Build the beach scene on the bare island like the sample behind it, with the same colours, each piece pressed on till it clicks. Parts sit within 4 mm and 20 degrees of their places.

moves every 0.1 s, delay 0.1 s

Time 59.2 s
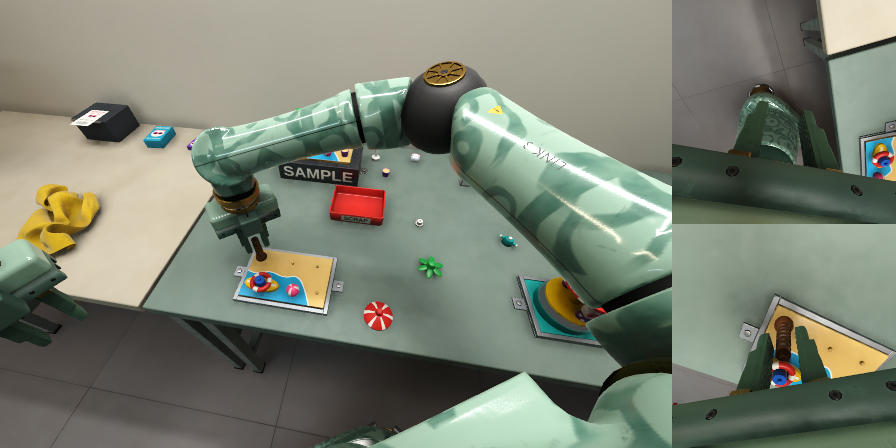C550 R458611329500600500587500549025e527537321 L401595281500600500562500579033e365527220 E480550

R532460497500500500517
R546474498
R555488497
R558496497499500499500
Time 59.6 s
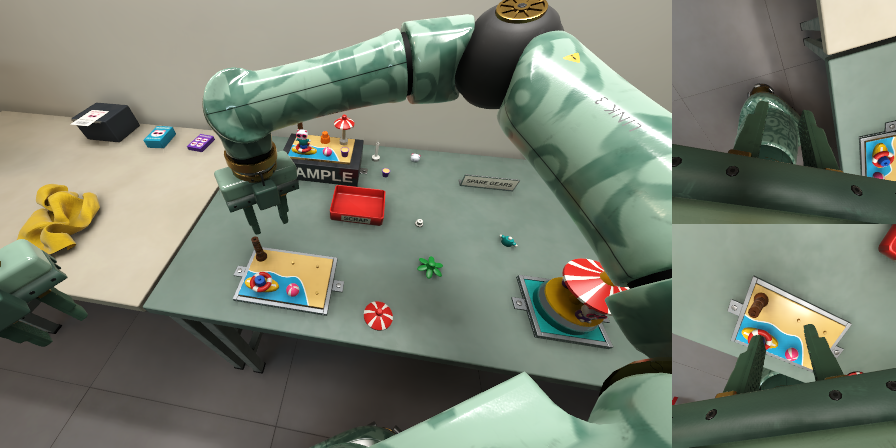C550 R471595328499600501587500549042e541525324 L401595282500600500562500579033e365527220 E480550

R559499497
R559501497
R559500496
R560501496
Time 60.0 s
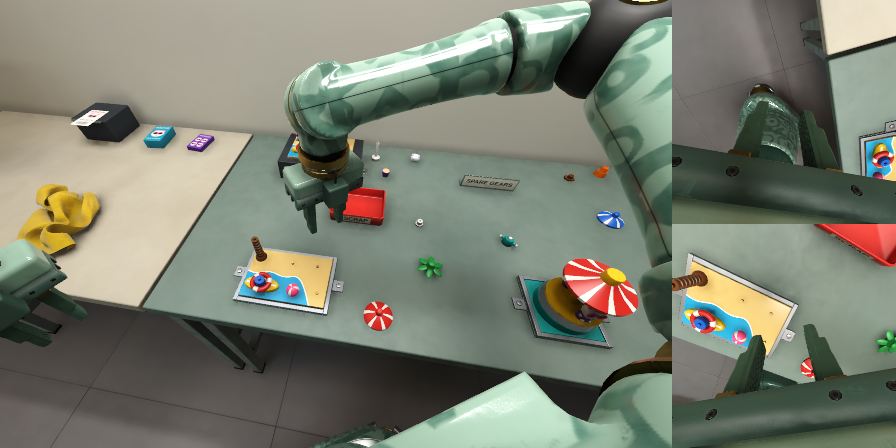C550 R496594327499600500587501549042e567523324 L401595282500600500562500579033e365527220 E480550

R560502497
R559506497
R556512497
R551520497500500499500
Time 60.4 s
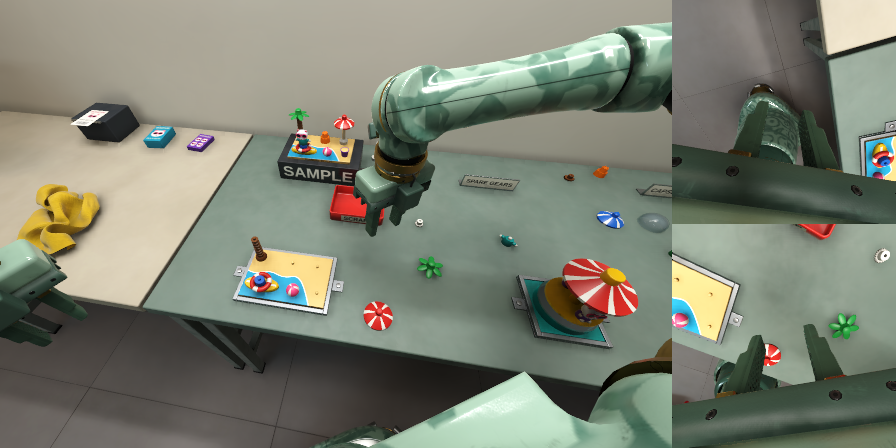C550 R522595325499600500587501549042e592526316 L401595282500600500562500579033e365527220 E480550

R544526497
R534528498
R524526499
R517520499
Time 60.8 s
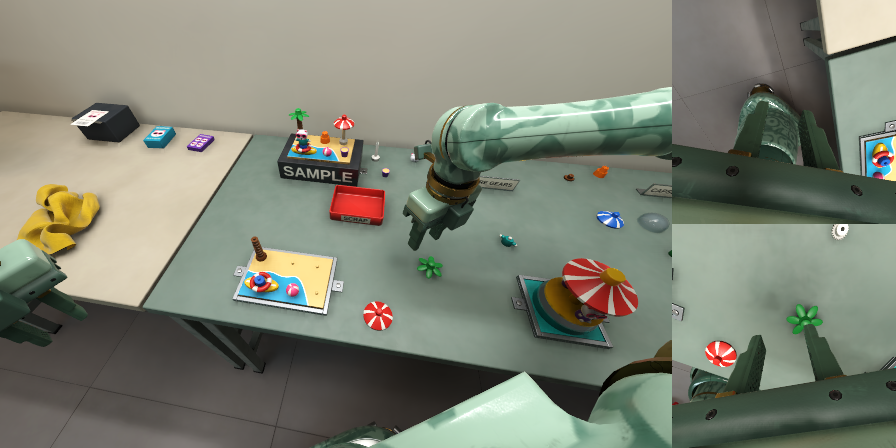C550 R541605324499600500587501549042e608534305 L401595282500600500562500579033e365527220 E480550

R512514499
R506507499
hold
hold
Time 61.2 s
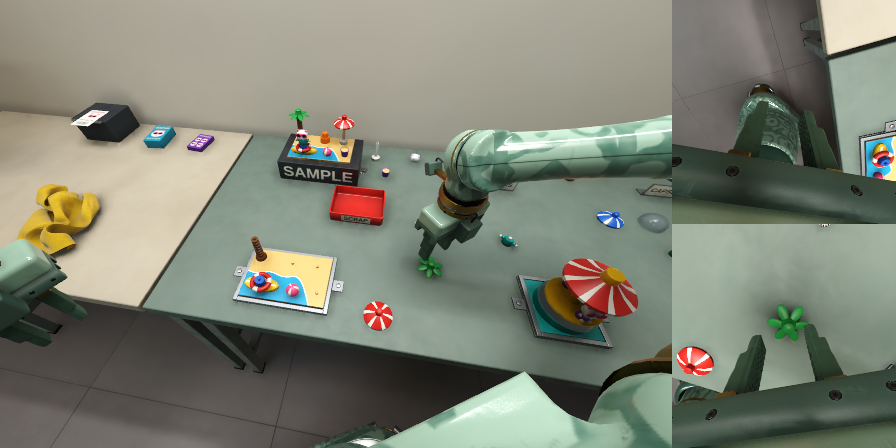C550 R546612324500600500587500549042e612538301 L401595282500600500562500579033e365527220 E480550

hold
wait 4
R501507499500500500494
R503515498
R504521498
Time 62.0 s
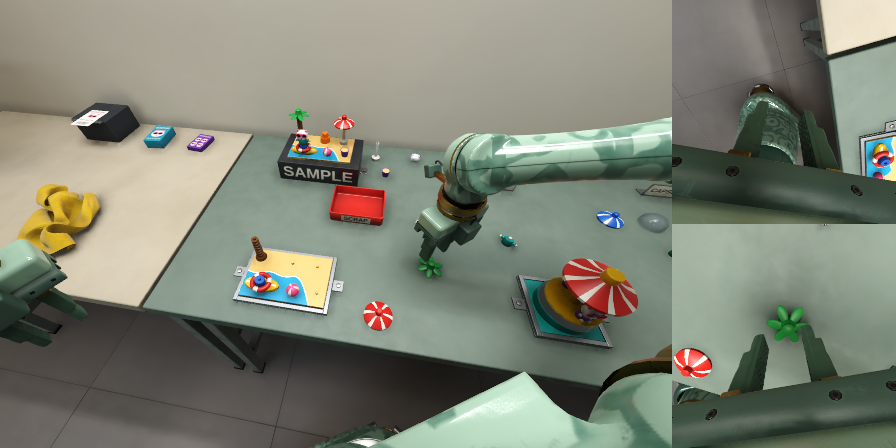C550 R546614323500600500587500549036e612538302 L401595282500600500562500579033e365527220 E480550

R504522498
R502517499
R500512499
R500506499
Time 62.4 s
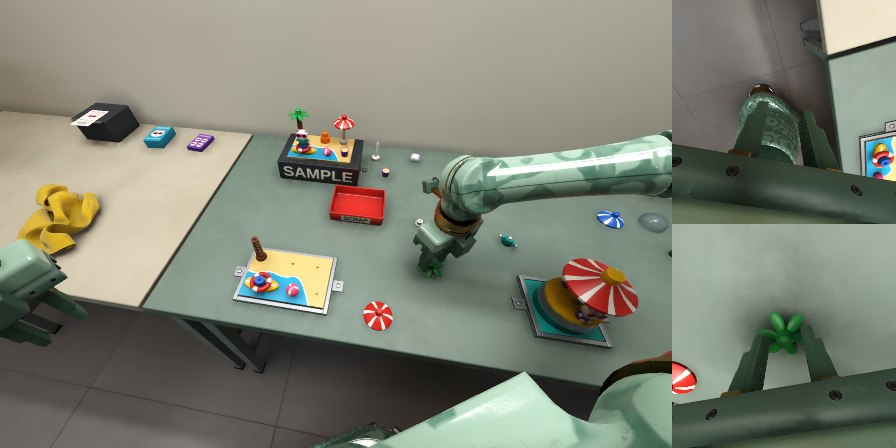C550 R548623323500600500587500549036e611541302 L401595282500600500562500579033e365527220 E480550

hold
hold
hold
R500500500500500500465
hold
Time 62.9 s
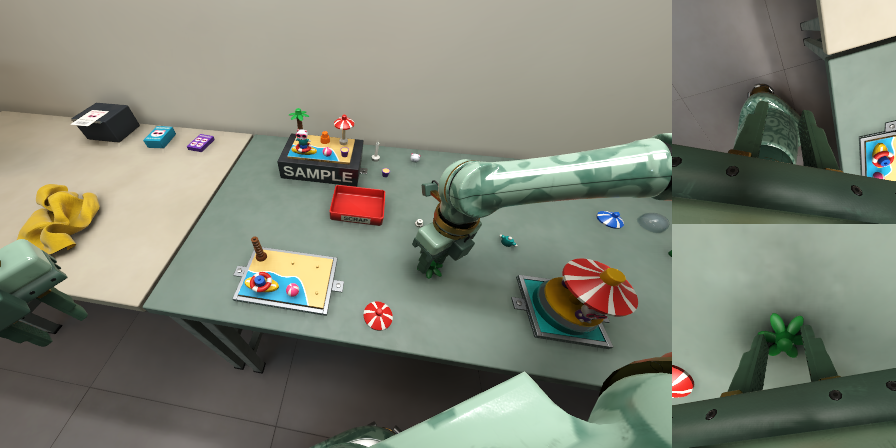C550 R548624323500600500587500549036e611542302 L401595282500600500562500579033e365527220 E480550

hold
hold
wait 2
R500490500e502492499
R500478500e503490497
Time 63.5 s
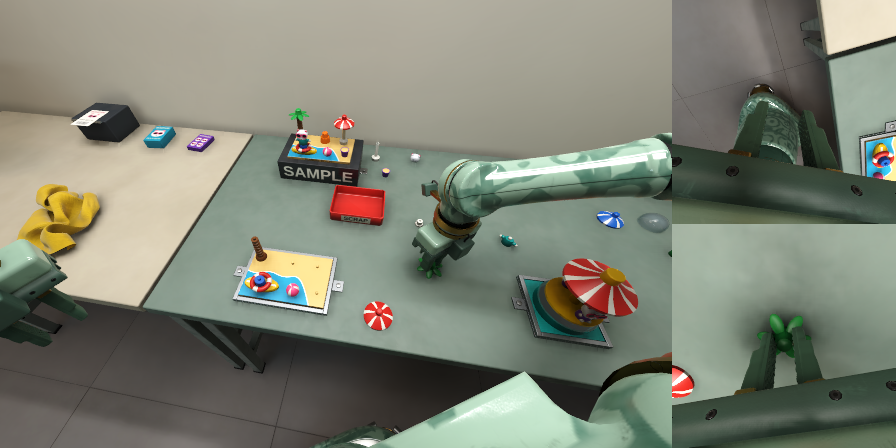C550 R548624323500600500587500549019e611542302 L401595282500600500562500579033e365527220 E480550

R496467500500502500500e503489497
R488460500500504500500
R471464501500505500500
R455473502500505499500
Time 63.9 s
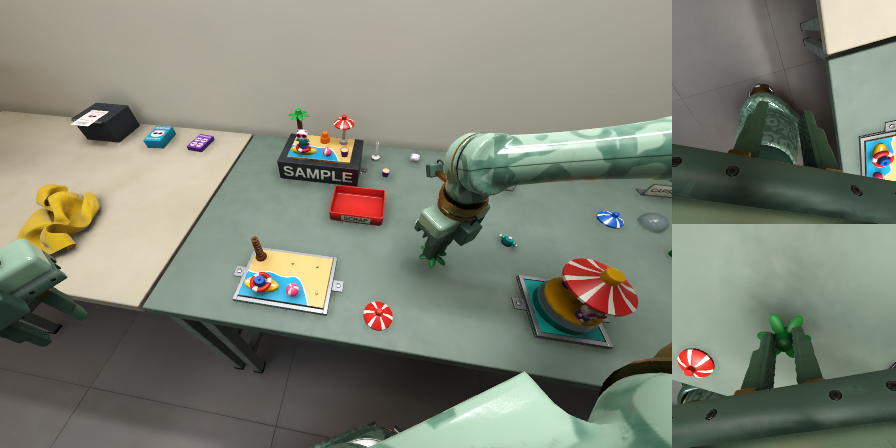C550 R545610323499600500589500546019e611537302 L401595282500600500562500579033e365527220 E480550

R445482503499506499500
R441489503499507501500
R441492502500506501500
R441493502500506501500
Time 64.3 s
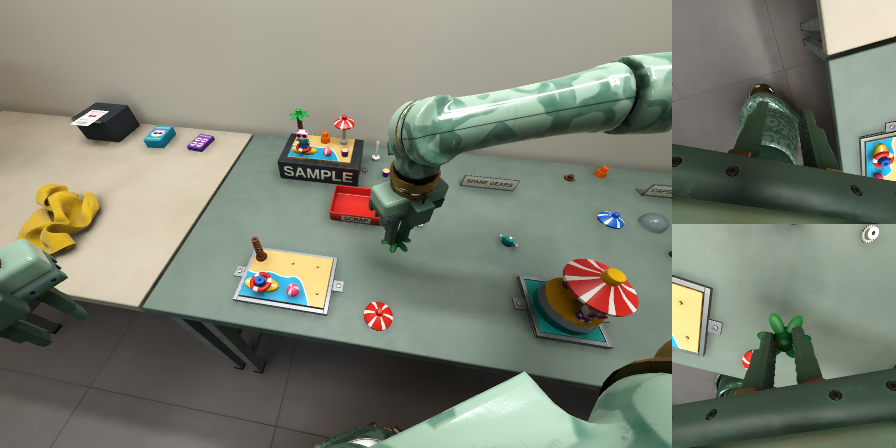C550 R523602325501600499593500537019e592529316 L401595281500600500562500579033e365527220 E480550

R440494503500506501500
R440494503500506501500
R440493503501506501500
R441493504501506501500
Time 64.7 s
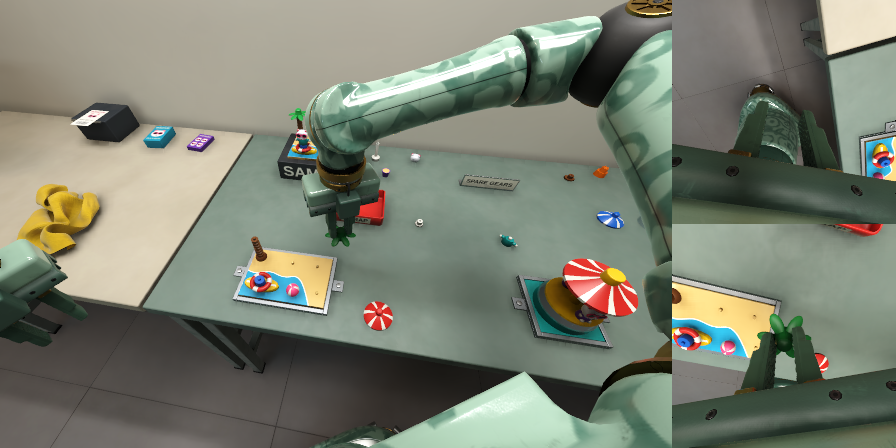C550 R496599326501600499596499529019e565525324 L401595282500600500562500579033e365527220 E480550

R443494504500506501500
R447494503500506501500
R455495503501505501500
R463496502501504501500
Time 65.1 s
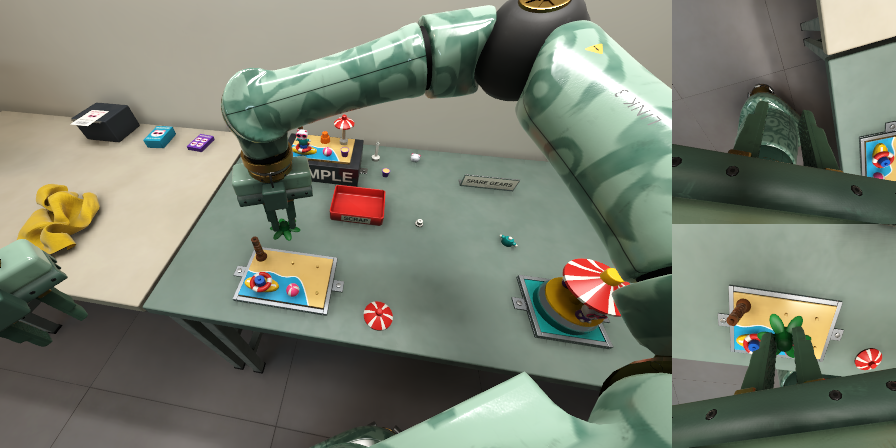C550 R471596328501600499598499520019e540524324 L401595282500600500562500579033e365527220 E480550

R472497502
R481498502500502501500
R491499501
hold
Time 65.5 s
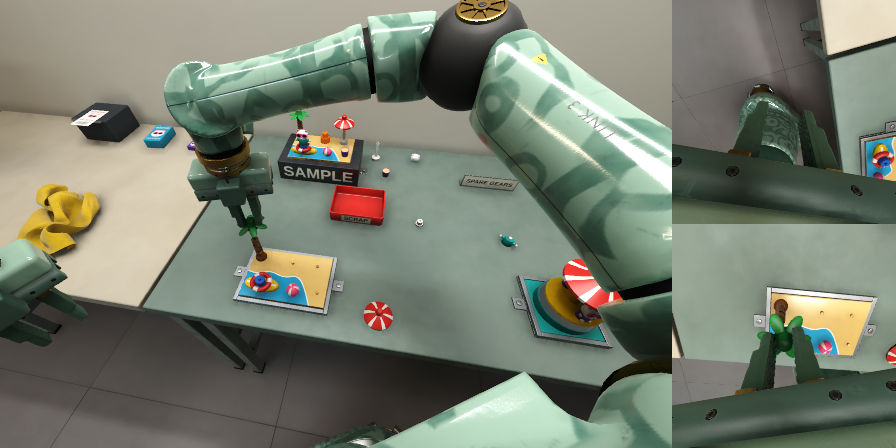C550 R458595329501600500599499515019e528525320 L401595282500600500562500579033e365527220 E480550

hold
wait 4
R501500500
hold
hold
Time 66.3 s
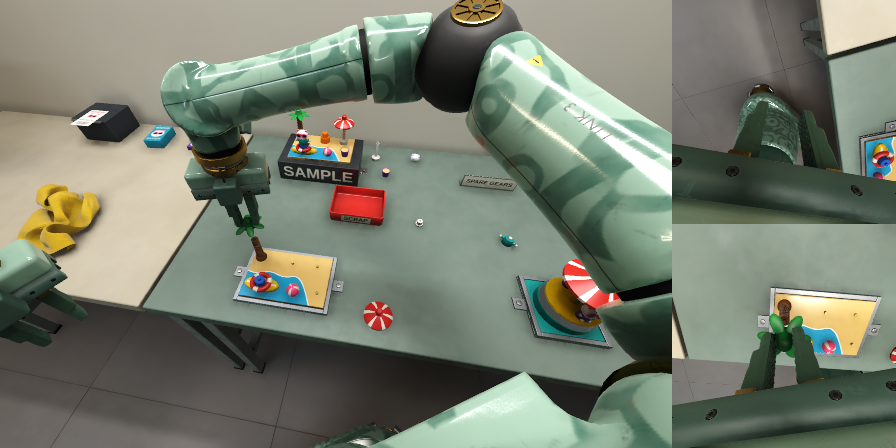C550 R458595329500600500599500515019e528525320 L401595282500600500562500579033e365527220 E480550

hold
R500508500
R500516500
R500517500
R500514500
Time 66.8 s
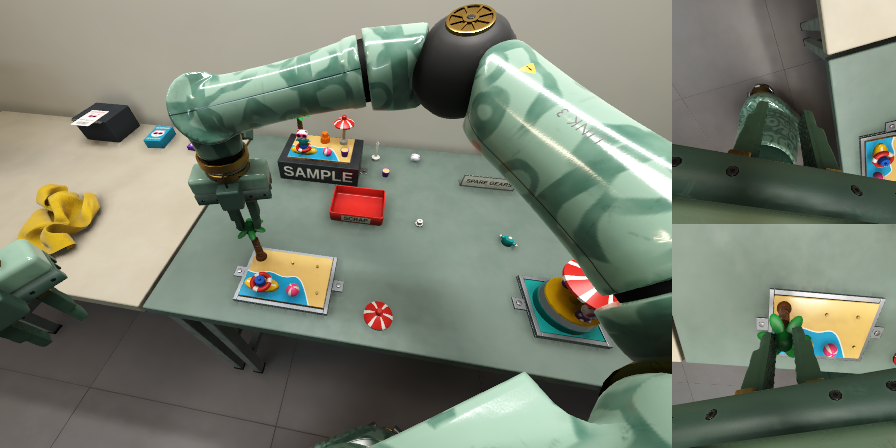C550 R458599329500600500599500515019e527527321 L401595282500600500562500579033e365527220 E480550

R501510500
R501505500
R500504500
R500505500
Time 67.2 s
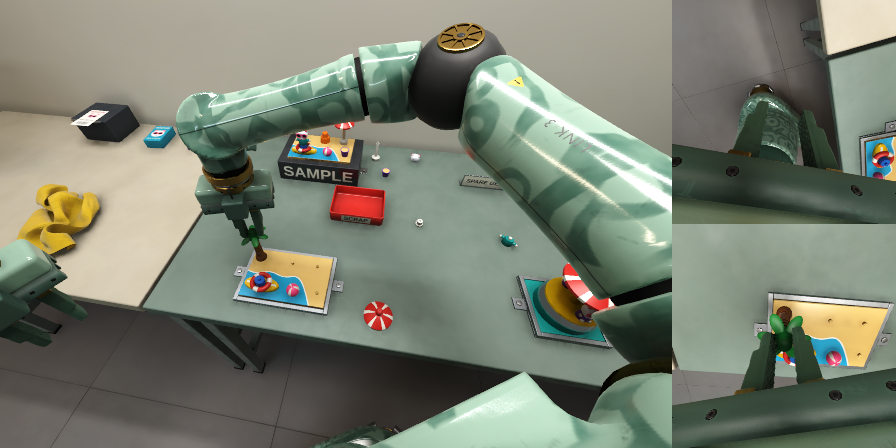C550 R458603329500600500599500515019e527530321 L401595282500600500562500579033e365527220 E480550

R501506500
R500505500
hold
hold
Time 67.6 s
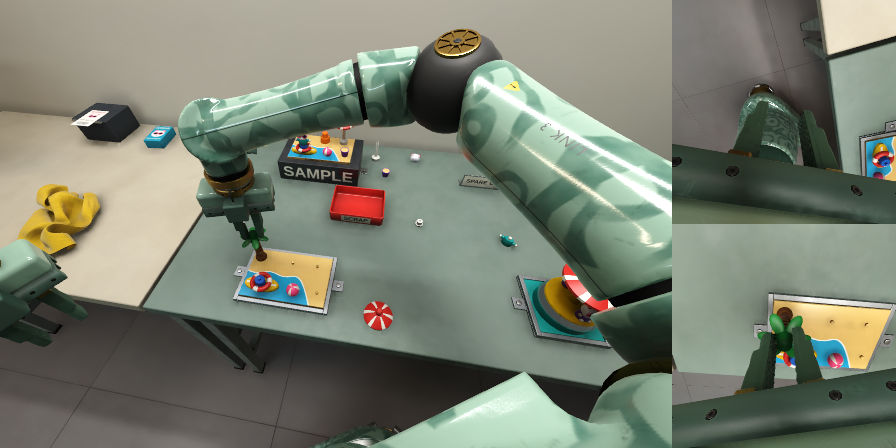C550 R457605329500600500599500515019e526531321 L401595282500600500562500579033e365527221 E480550

R501502500
R501500500
hold
hold
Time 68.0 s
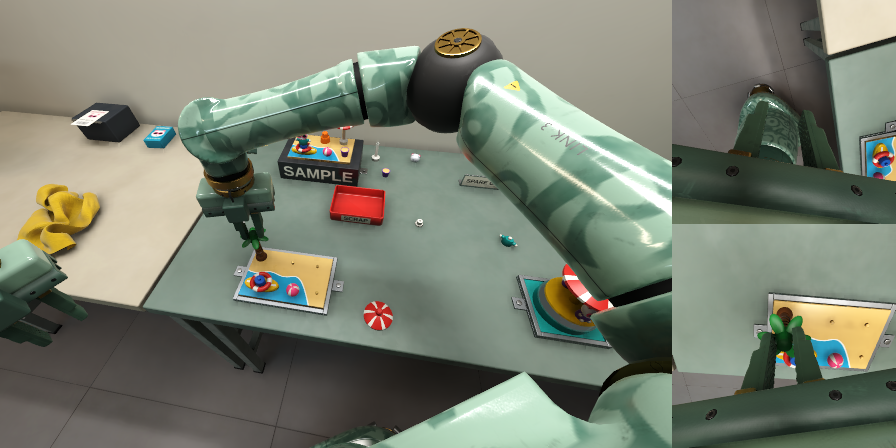C550 R458605329500600500599500515019e527531321 L401595282500600500562500579033e365527221 E480550

R501500500500500500510
R501499500
hold
R500497500
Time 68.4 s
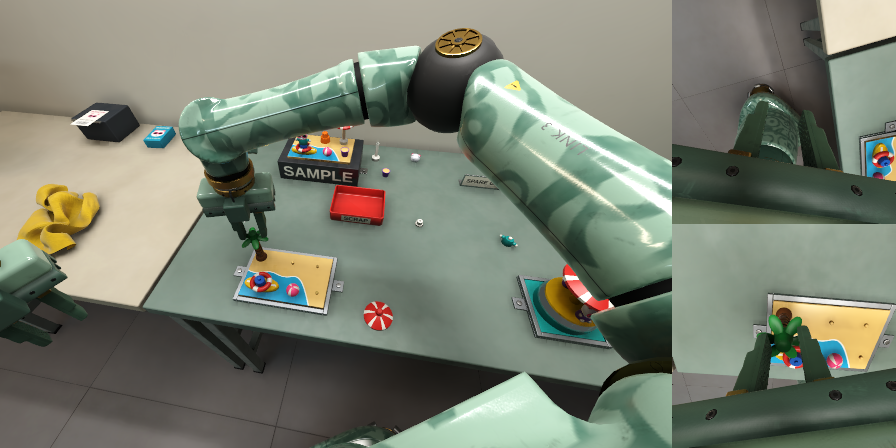C550 R458605329500600500599500515029e527531321 L401595281500600500562500579033e365527220 E480550

R500492499
R500486499
R500480500
R500478500
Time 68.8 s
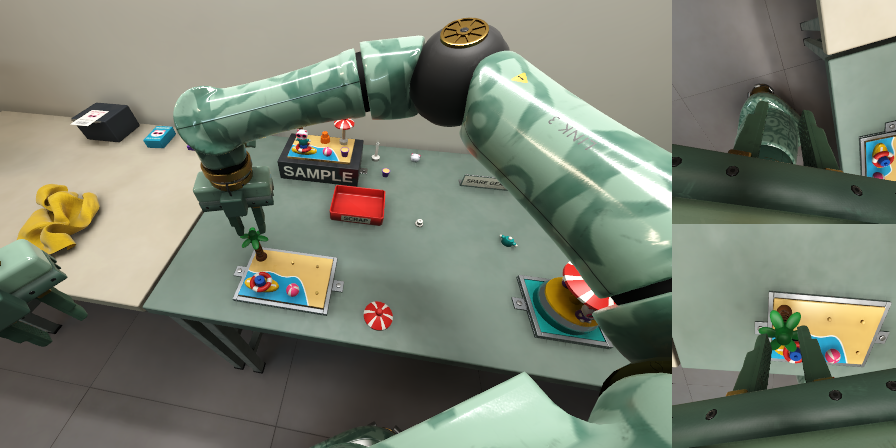C550 R458600329500600500599500515029e527529321 L401595282500600500562500579033e365527220 E480550

R500481499
R501486499
R501493499
hold
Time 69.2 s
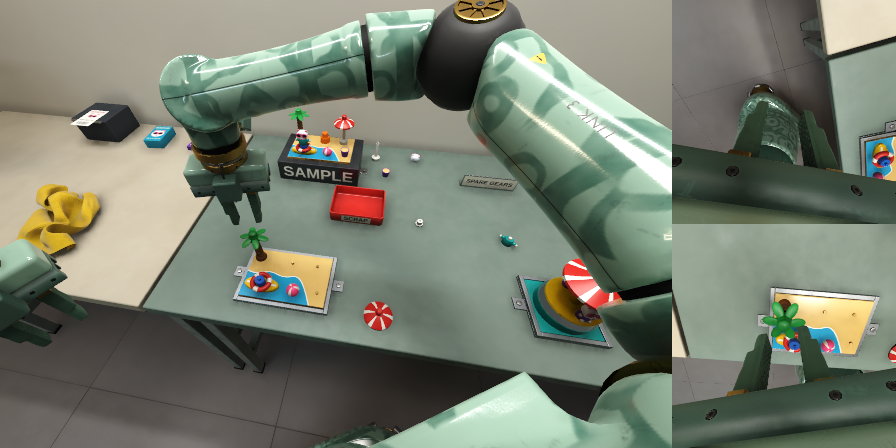C550 R458593329500600500599500515029e528524320 L401595282500600500562500579033e365527220 E480550

R500499500
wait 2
B499497500
B497491500
B495484500
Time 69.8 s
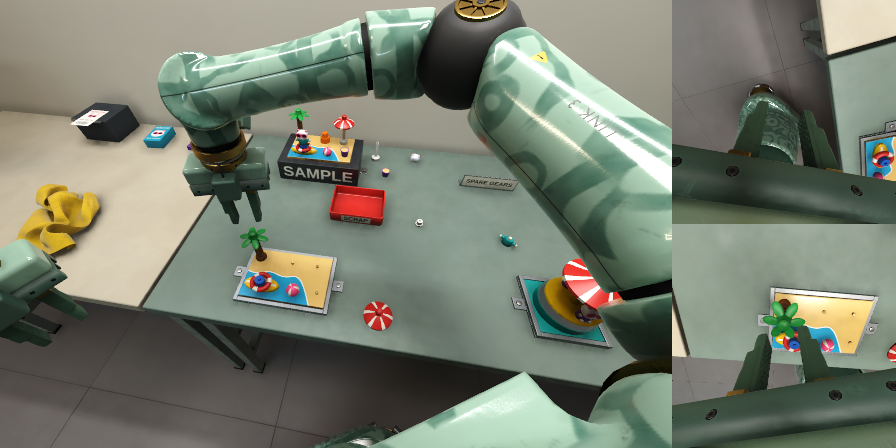C550 R458593329500600500599500515029e528524320 L401595282500600500562500579033e365527220 E480550

B494477500
B492471500
B490465501
B488460501
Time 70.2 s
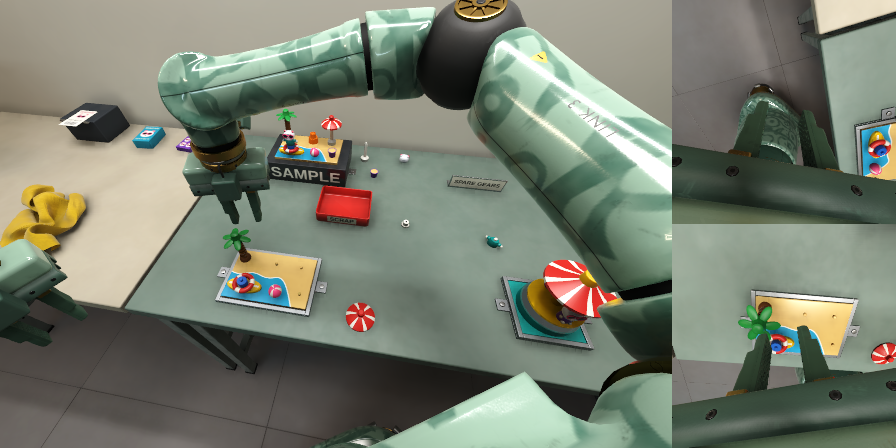C550 R458593329500600500599500515029e528524320 L401595282500600500562500579033e365527220 E480550

B487456500
B486452500
B485448501
B484445501
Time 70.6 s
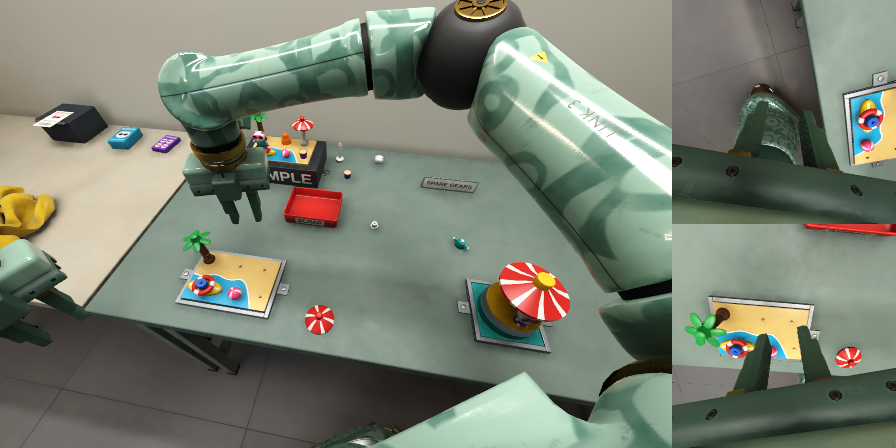C550 R458593329500600500599500515029e528524320 L401595282500600500562500579033e365527220 E480550

B483442500
B482441500
B482440501
B483440501
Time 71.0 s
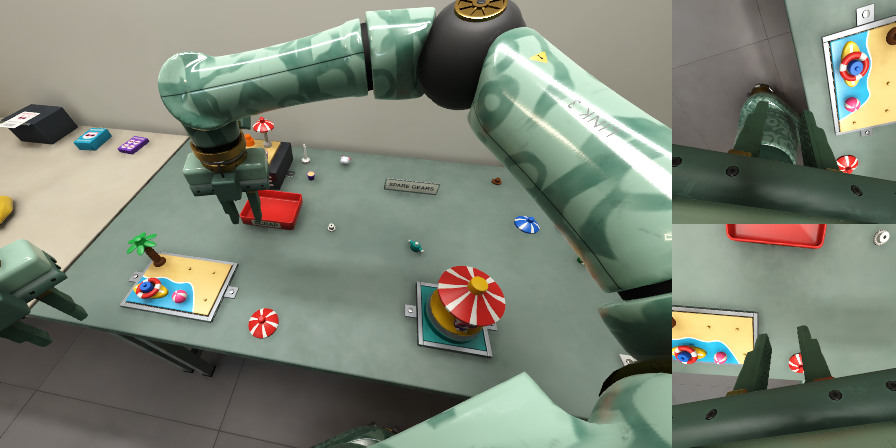C550 R458593329500600500599500515029e528524320 L401595281500600500562500579033e365527220 E480550

B483441500
B483442500
B484445501
B485448501
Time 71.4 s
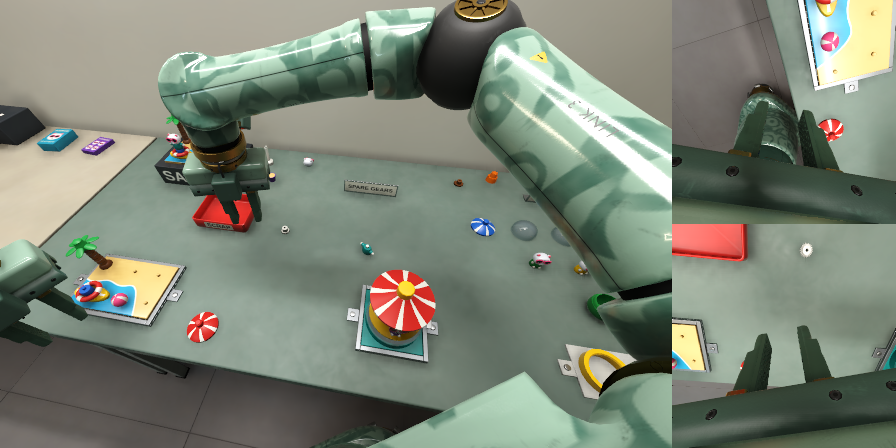C550 R458593329500600500599500515029e528524320 L401595281500600500562500579033e365527220 E480550

B485451500
B487455500
B488460500
B490466501
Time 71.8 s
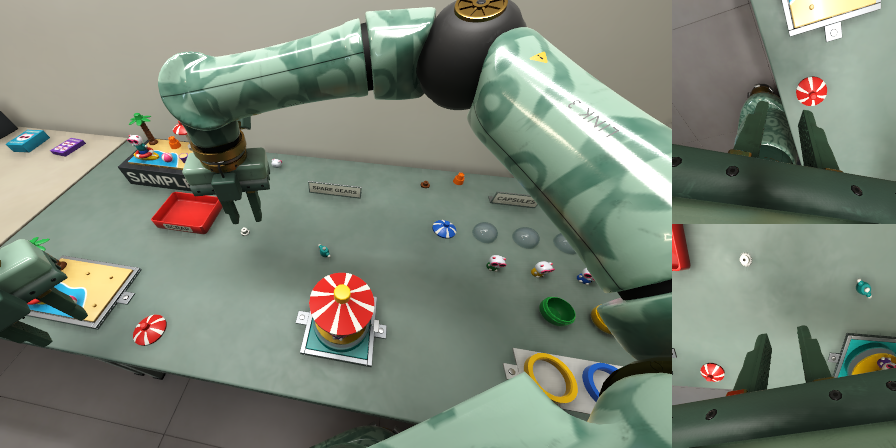C550 R458593329500600500599500515029e527524320 L401595282500600500562500579033e365527220 E480550

B492472501
B493477500
B495483500
B497490500
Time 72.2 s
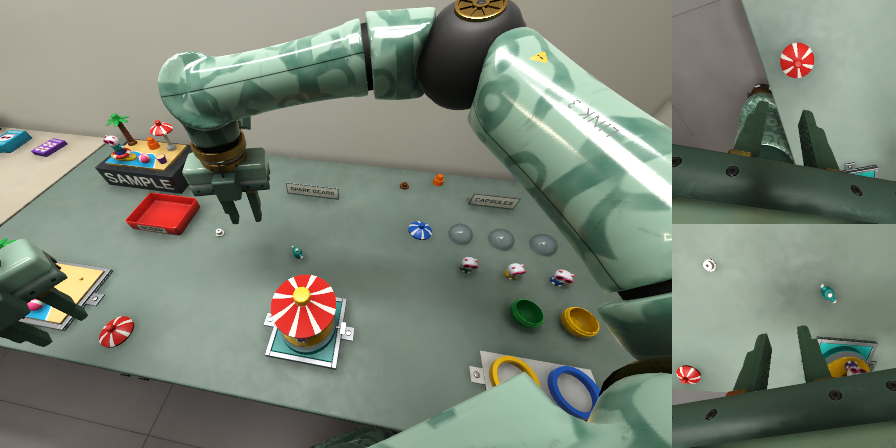C550 R458593329500600500599500515029e528524320 L401595281500600500562500579033e365527220 E480550

hold
hold
hold
hold
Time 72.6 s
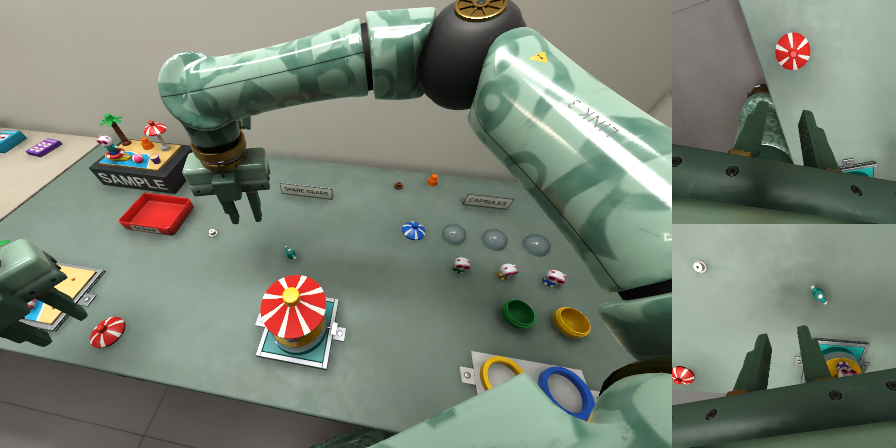C550 R458593329500600500599500515029e528524320 L401595282500600500562500579033e365527220 E480550

R503500501500500500509 L503500501500500500508
R511501505500501500500 L511502507500501500500
R522503511 L522505515500502500500
R534505519500502500500 L535508524500504500500
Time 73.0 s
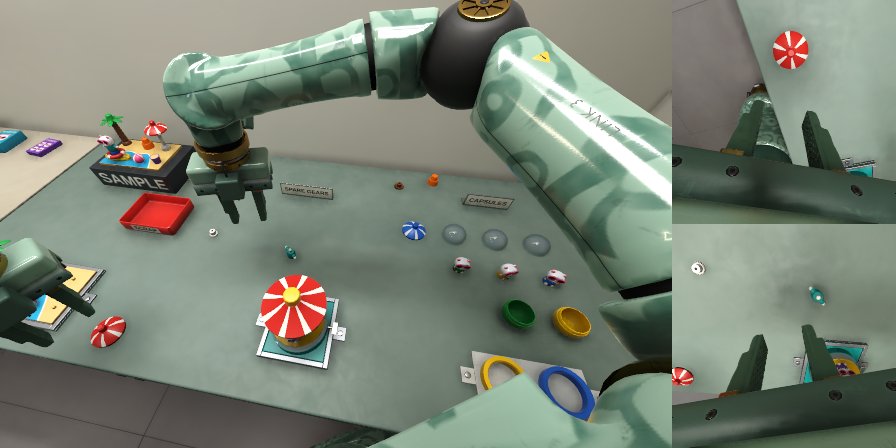C550 R460593330500600500599500514038e530524321 L403596283500600500562500578041e366527223 E480550

R542507523500503500500 L543510530500505500500
R548508526500503500500 L548512533500505500500
R550508527500503500500 L550512534501505500500
R551508528500504500500 L551512535501505500500
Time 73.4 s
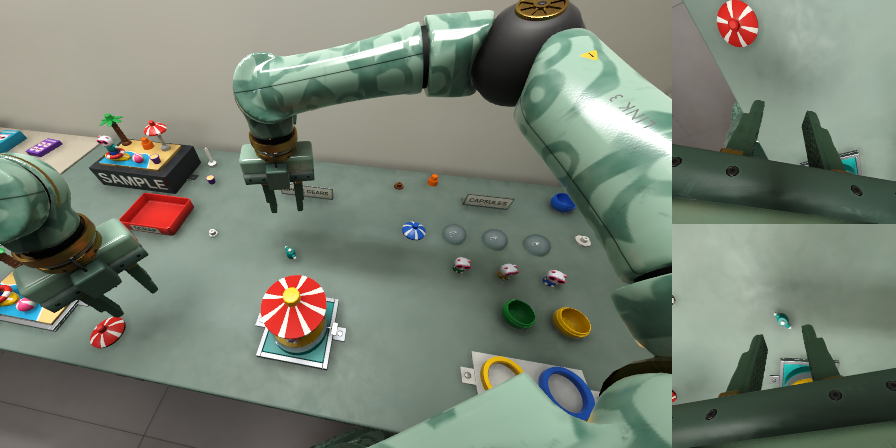C550 R477596340500600500599500511038e546526325 L421600295500600499567501574041e374526245 E480550

R551508527500504500500 L551512535501505499500
R551508527500503500500 L551513535501505499500
R551508528500503499500 L550513535501505500500
R551508528500504499500 L549512535501505500500
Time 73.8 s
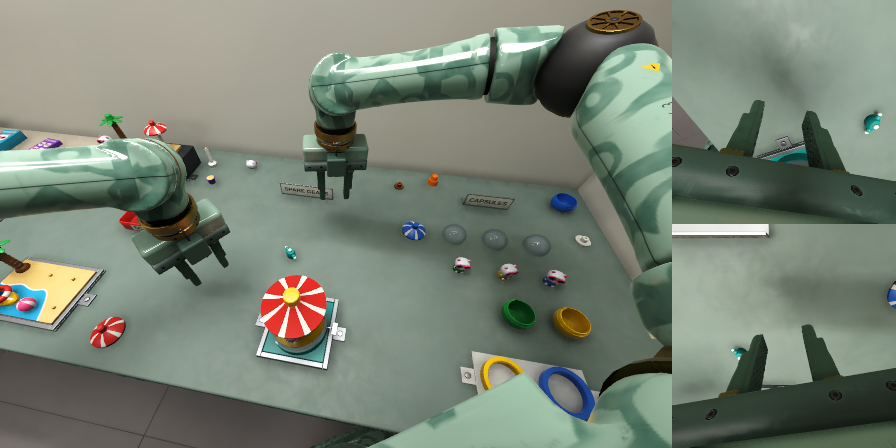C550 R500600352499600500600501505038e565529325 L443606311500600499573501569041e391529266 E480550

R551508527500504500500 L546511533501505499500
R551508527501503500500 L540509528501505499500
R551508528501503500500 L533508523501504500500
R550508528500504500500 L525506517
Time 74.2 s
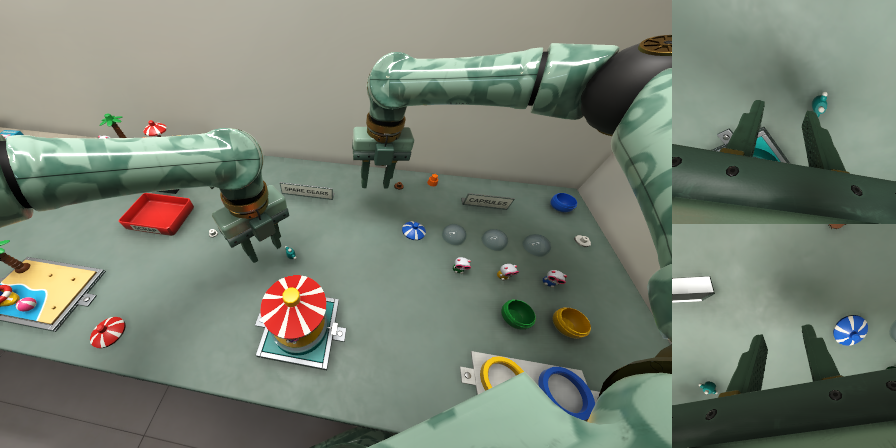C550 R523604364500600500600500500038e579533322 L463611325500600499578501563041e412536279 E480550

R550508527500504500500 L517503512501501500500
R547508526501503499500e511505495 L508501507
R544507524501503499500 L502500502501501500500
R538505521
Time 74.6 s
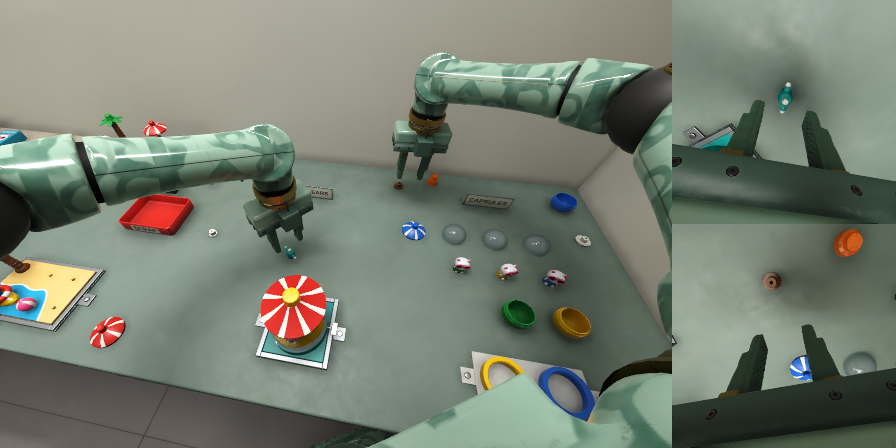C550 R545608376500600499600500495038e587537319 L471613331500600499579501561041e422539282 E480550

R531505517501502500500
R522504512
R515502508500501500500
R508500504
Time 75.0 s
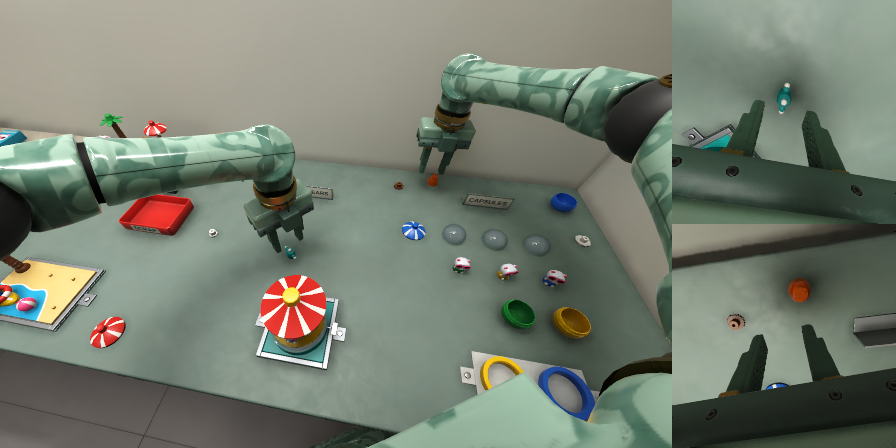C550 R560611384499600500600501492038e588540319 L471613331500600500580500560041e421539282 E480550

hold
R500499500
hold
L499501500500500500494
L499507500500499500500
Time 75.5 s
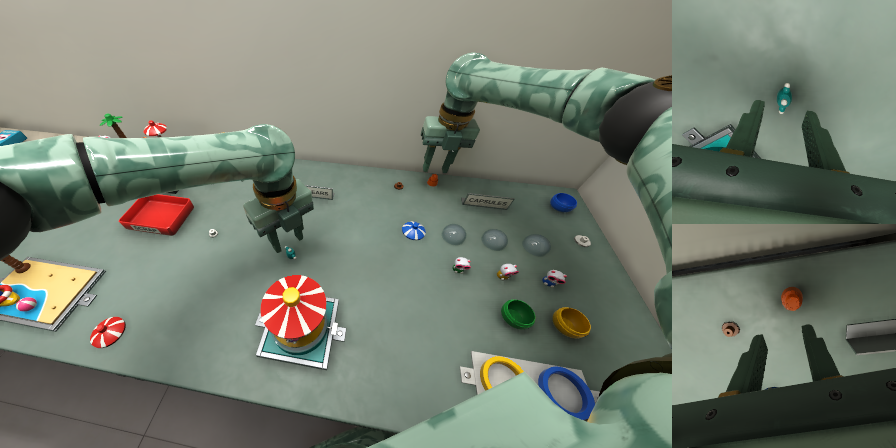C550 R562611385499600499600501492038e587541319 L471613331500600500580500560041e421539282 E480550

L499515501500498499500
L499520500
L499521500500499500500
L500517500
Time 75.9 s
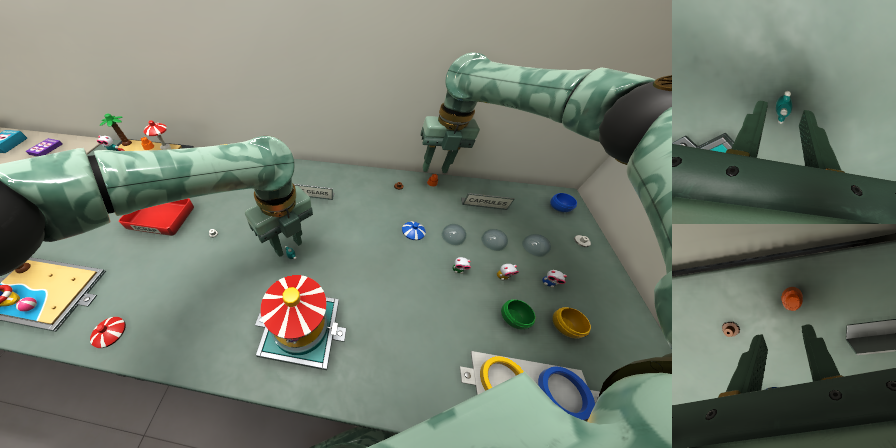C550 R562611385500600499600500492038e587541319 L470619331500600500578500562035e422543282 E480550

L501512500
hold
L500501499
hold
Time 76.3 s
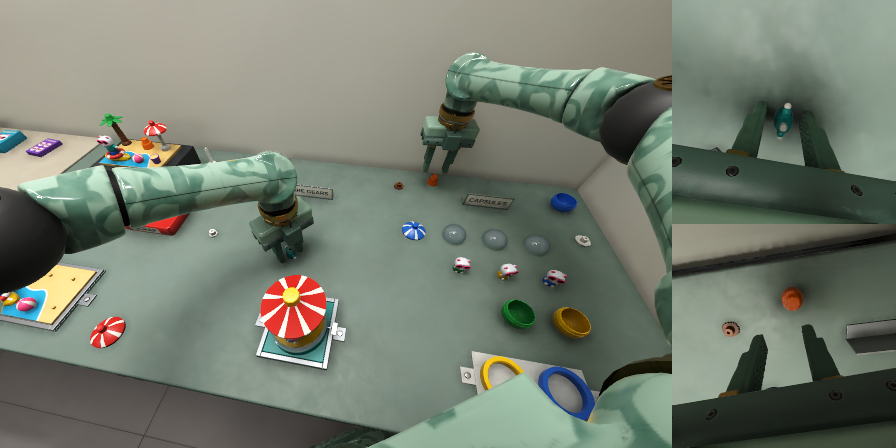C550 R562611385499600499600500492038e587541319 L471625332500600499578500562035e423547282 E480550

hold
L500500499500500500465
hold
hold
hold
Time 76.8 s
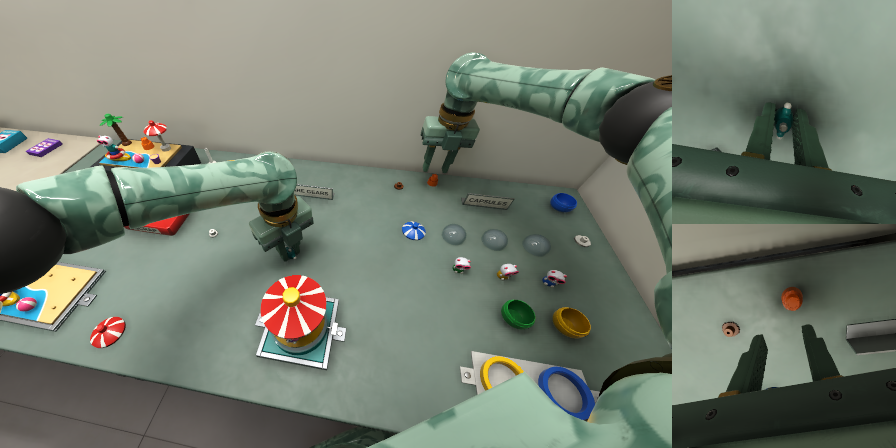C550 R562611385499600499600500492038e587541319 L470625332500600500578500562018e423547282 E480550

hold
hold
R504506505500501500494 L500490499
R508514510 L499478499500499500500
R509519512 L493466499500497500500
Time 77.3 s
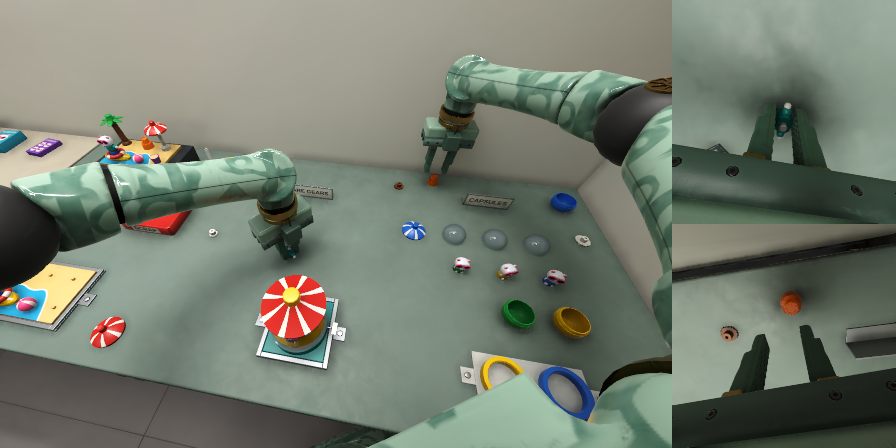C550 R563613387499600499600500491032e586541320 L470622331500600500578500563018e422546282 E480550

R509521511501500499500 L484461497500495500500
R506518507 L466469493500493500500
R502514503 L449481490499491500500
R500507500 L441491488499491500500
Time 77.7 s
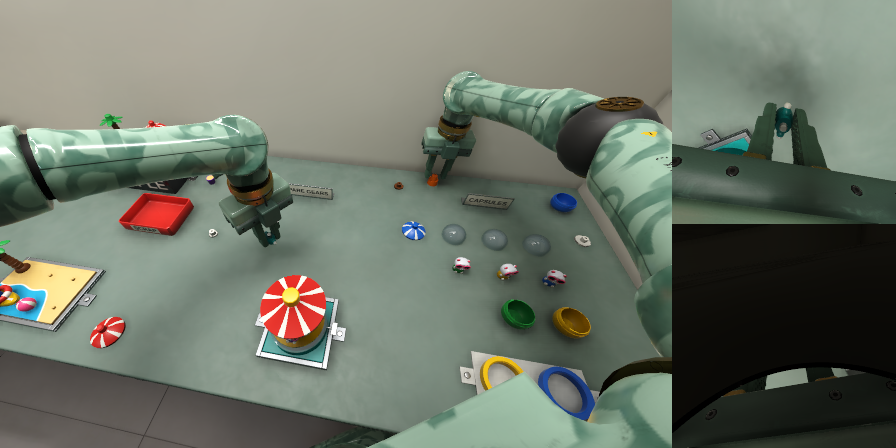C550 R566621390500600500600500491032e579548322 L459608330500600501572499569018e413536280 E480550

L440498487499491500500
L440500487500491500500
R500499500 L439500488500491501500
L440500488499491501500
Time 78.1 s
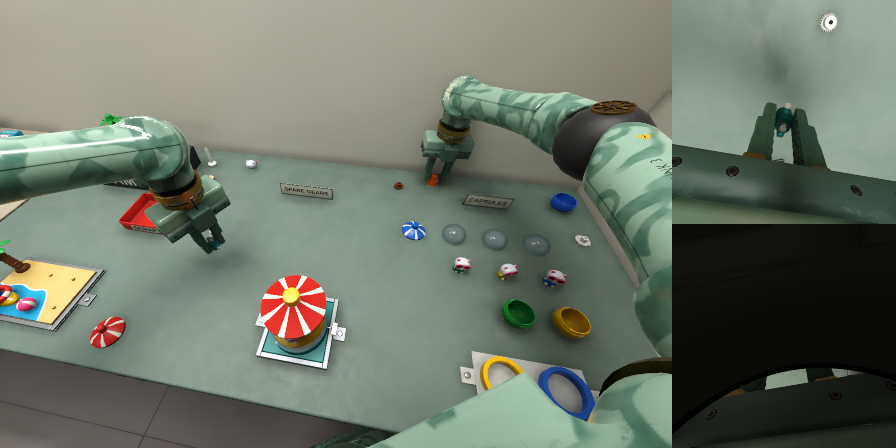C550 R566623391500600500600500491032e579549322 L433607324501600501562499578018e394533269 E480550

L440500488499491500500
L441500488500491500500
L441501488500491501500e478499473
L441501488500491501500
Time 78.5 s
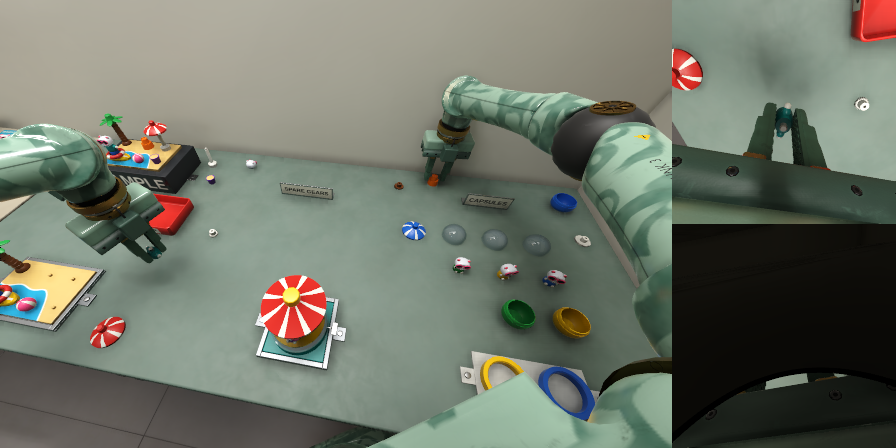C550 R566623391500600500600500491032e579549322 L406607319501600500550500586018e380534256 E480550

L440499489500491500500
L440500488500491500500
L441500488500491501500
L441500488500491501500
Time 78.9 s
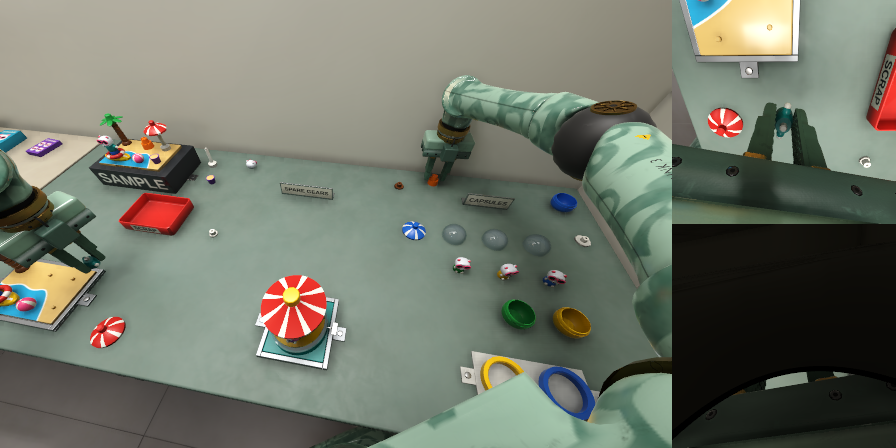C550 R566622391500600500600500491032e579549322 L380608314501600500538500593018e373535245 E480550

L441500489500491501500
L444500489500492501500
L447500490500492501500
L454500491500493501500
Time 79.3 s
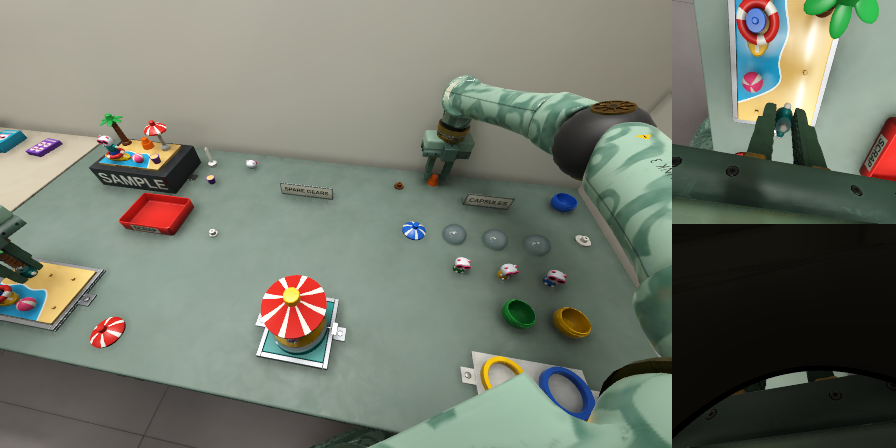C550 R566622391500600500600500491032e579549322 L354608308501600499525500597018e370537240 E480550

L463499493501495501500
L473499495500496501500
L482499497500497500500
L491500499
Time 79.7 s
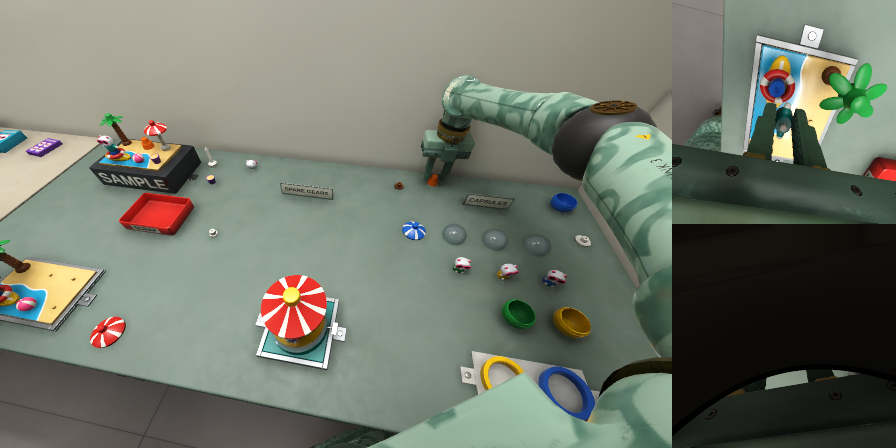C550 R566622391500600500600500491032e579549322 L339608305501600500518500598018e371540241 E480550

hold
L500499500500500501500
hold
hold
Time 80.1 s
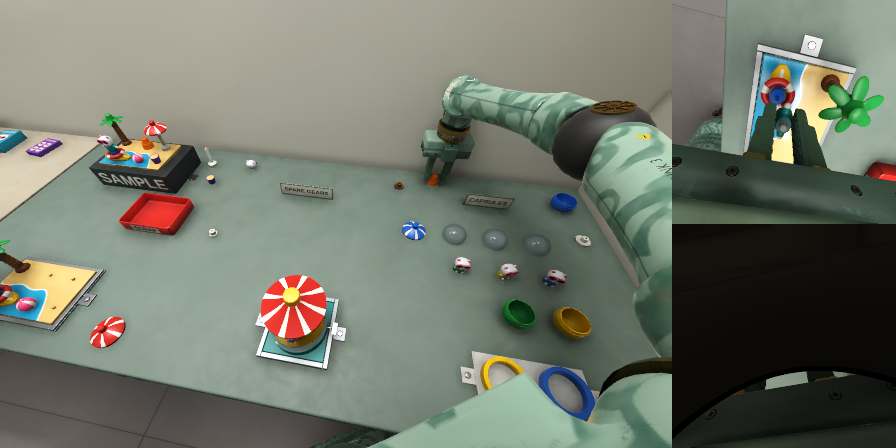C550 R566622391500600500600500491032e579549322 L337608305500600500517500599018e371541243 E480550

R500499499500500500468
hold
hold
R501500500
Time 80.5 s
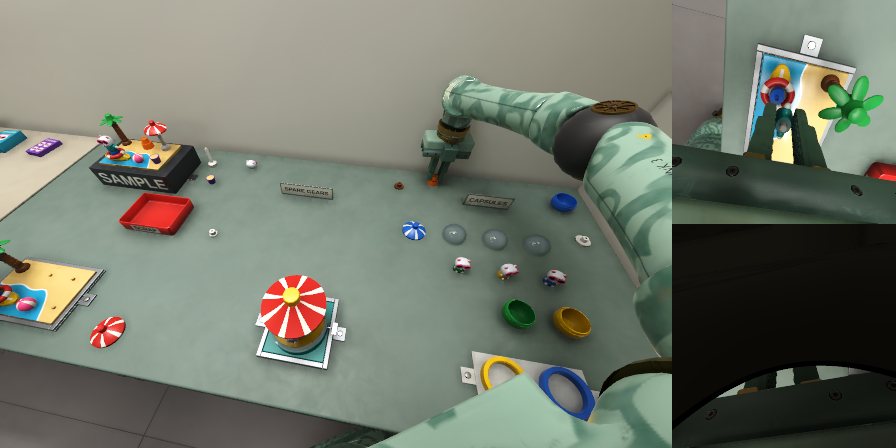C550 R566622390500600500600500491015e579549322 L337608305500600500517500599018e371541243 E480550

hold
hold
L498505497
L495511494e500502498
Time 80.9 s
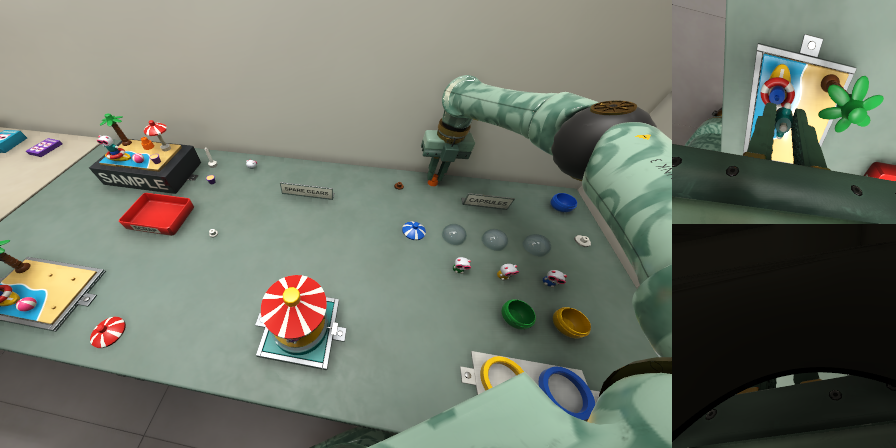C550 R566622391500600500600500491015e579549322 L337608305500600500517500599018e371541243 E480550

L495512494
L497510496
L499508498
L500506499
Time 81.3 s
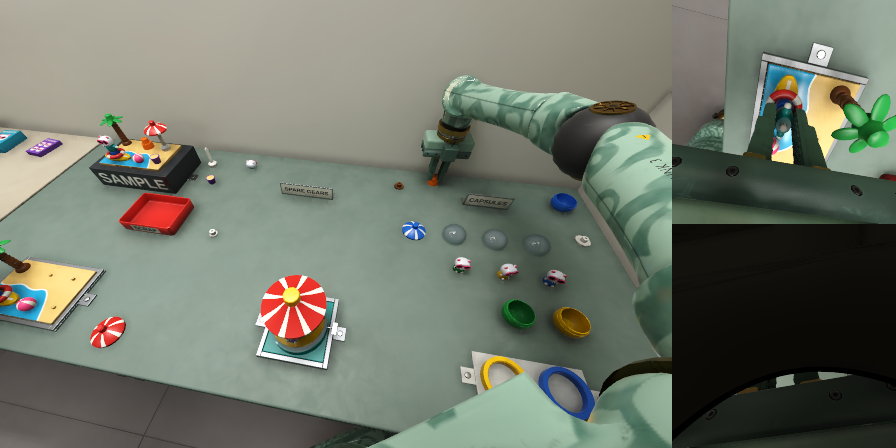C550 R566622391500600500600500491015e579549322 L336614303500600500517500599018e371543242 E480550

L500504500
L500504500
L500505500
L500505500
